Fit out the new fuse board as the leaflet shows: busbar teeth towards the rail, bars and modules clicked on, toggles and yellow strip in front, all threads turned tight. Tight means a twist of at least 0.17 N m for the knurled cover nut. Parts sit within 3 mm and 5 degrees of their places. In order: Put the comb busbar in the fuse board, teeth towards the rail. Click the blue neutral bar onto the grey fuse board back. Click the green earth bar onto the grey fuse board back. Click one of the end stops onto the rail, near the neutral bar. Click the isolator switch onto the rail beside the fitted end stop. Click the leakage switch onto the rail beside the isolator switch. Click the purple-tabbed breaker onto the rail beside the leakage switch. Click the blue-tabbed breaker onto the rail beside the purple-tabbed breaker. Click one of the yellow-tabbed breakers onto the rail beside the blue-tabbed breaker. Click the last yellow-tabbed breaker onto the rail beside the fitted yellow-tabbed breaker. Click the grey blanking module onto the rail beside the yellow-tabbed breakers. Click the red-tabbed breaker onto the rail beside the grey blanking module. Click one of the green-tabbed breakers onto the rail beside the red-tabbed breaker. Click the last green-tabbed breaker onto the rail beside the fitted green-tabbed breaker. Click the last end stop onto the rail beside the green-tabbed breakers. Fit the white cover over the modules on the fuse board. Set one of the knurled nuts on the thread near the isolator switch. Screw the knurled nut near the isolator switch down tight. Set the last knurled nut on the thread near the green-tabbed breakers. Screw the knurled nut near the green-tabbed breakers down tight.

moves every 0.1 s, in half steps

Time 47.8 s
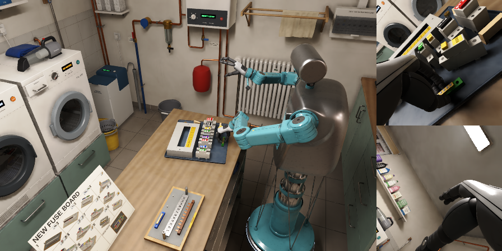C536 R554681653414522545465409479096t515488623i521606624m504606625e663712676 L553786606500600500598500481008t515466624i522443625m504442625e570722530

Lt506458476
Lm500516492
Lt508459477
Li498528485
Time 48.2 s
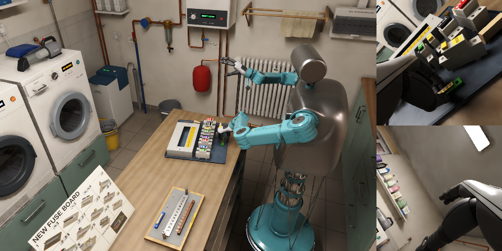C536 R554681653414522545466409479096t515488623i521606624m504606625e663712676 L553786606500600500598500481007t515465624i521443625m504442625e570722530

Lm501515492
hold
hold
Lt506459476
hold
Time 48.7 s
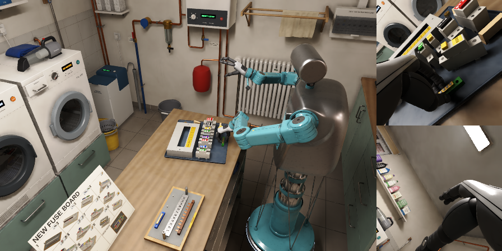C536 R554681653414522545466409479096t515488623i521606624m504606625e663712676 L553786606500600500598500481007t516465624i522443625m504443625e570722530

hold
hold
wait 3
L500500498
hold
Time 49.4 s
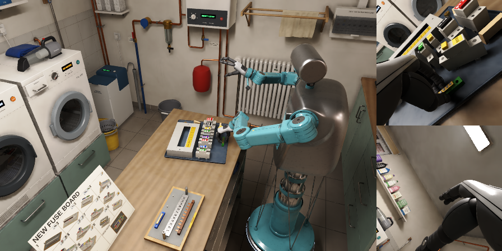C536 R554681653414522545466409479096t515488623i521606624m504606625e663712676 L553786606500600500598500481007t516465624i522443625m504442625e570722530

hold
hold
L500476500
L500450500
L500428500
